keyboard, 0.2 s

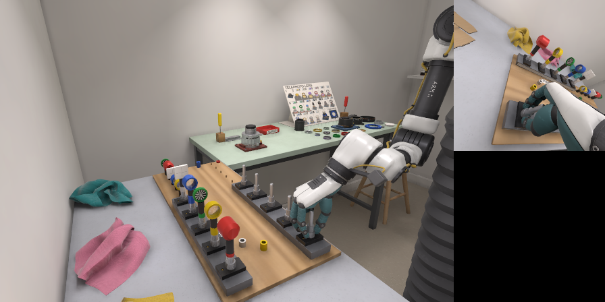R 187 398 530, 0 100 -1, -99 0 -11, 14, tips 14 31 124, 24 60 126, 6 60 125, -10 41 57, -22 42 51. Base. Camera 459, -1 34 94, 100 4 0

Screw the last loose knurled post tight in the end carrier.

> d1 e23 x13 ring 0 2 -1
